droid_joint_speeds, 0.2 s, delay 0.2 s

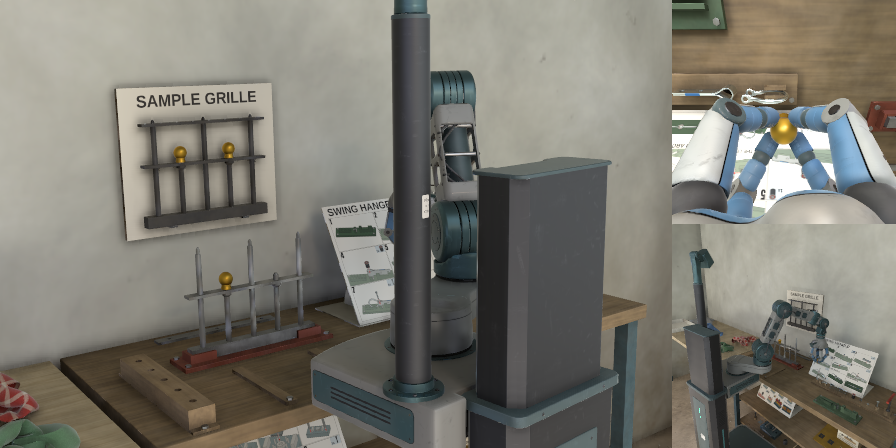R joints 68 -37 18 99 1 63 -71, 454 -354 180, 0 -1 -100, 77 64 0, 22, tips 0 -20 156, 20 0 157, 0 21 157, -21 0 157. Torso joints 589. Base. Camera -860 964 600, 76 -63 -19, -64 -77 -2

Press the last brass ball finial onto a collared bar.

[-0.10, -0.44, -0.21, -0.07, 0.00, 0.29, 0.54, 0.96, 0.000, 0.000, 0.000, 0.000, 0.000, 0.000, 0.000, 0.000, 0.000, 0.000, 0.000, 0.000, 0.006, 0.000, 0.000, 0.00]
